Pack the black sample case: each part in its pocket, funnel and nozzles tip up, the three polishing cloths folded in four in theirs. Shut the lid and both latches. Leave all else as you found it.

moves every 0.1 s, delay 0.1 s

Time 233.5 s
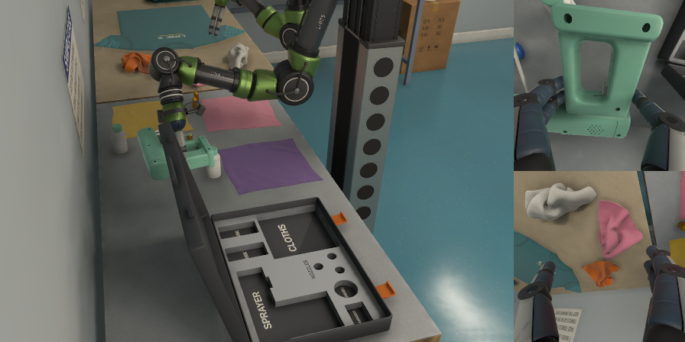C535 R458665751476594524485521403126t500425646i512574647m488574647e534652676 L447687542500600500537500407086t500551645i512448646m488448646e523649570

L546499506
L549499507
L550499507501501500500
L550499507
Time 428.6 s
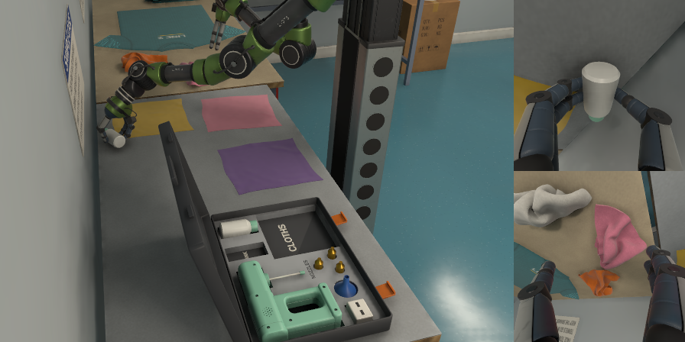C535 R458679751476594524485521403126t500425646i512574647m488574647e534666676 L381716613471596504428481433038t500527645i512472647m488472646e488641596

L510486495
L514485494
L517485492
L518485491
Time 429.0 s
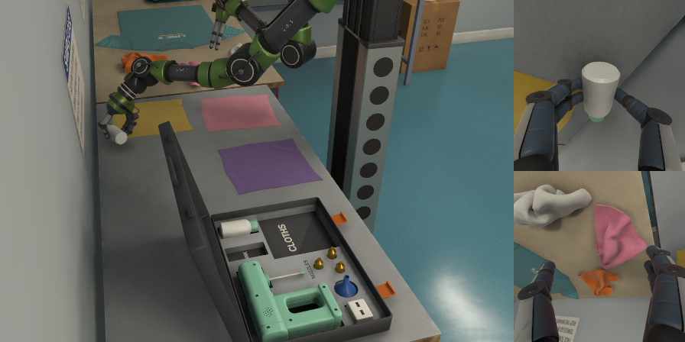C535 R458679751476594524485521403126t500425646i512574647m488574647e534666676 L384712612470595504428481433038t500527645i512472647m488472646e493645594

L518486491
L517487492
L515489493
L512492494
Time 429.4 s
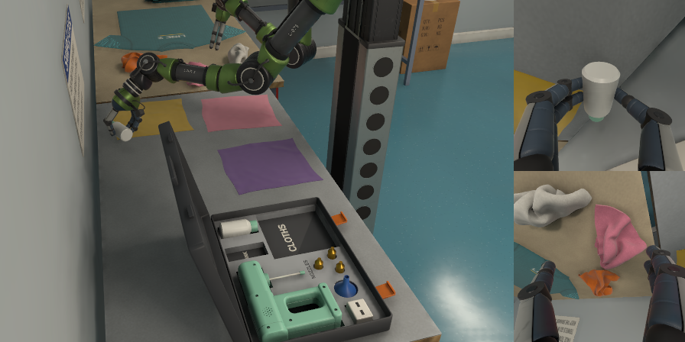C535 R459679751476594524485521403126t500425646i512574647m488574647e534666676 L389708609470595504428481433038t500527645i512472647m488472646e499651591

L509494496
hold
L503497498
hold
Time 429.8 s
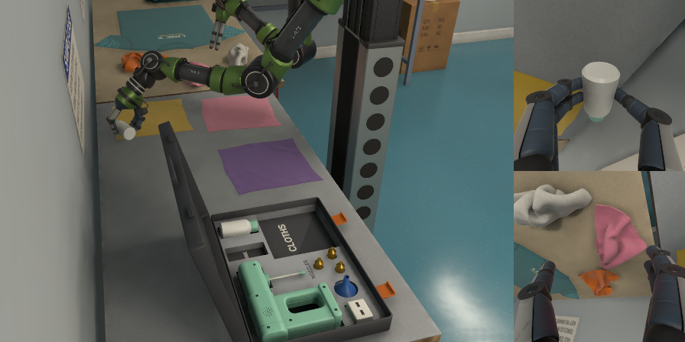C535 R459679751476594524485521403126t500425646i512574647m488574647e534666676 L392706608471595504428481433038t500527645i512472647m488472646e503653590

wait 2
L503499498500499500500
L505499496
L508499492500498500500
L512499487501497499500
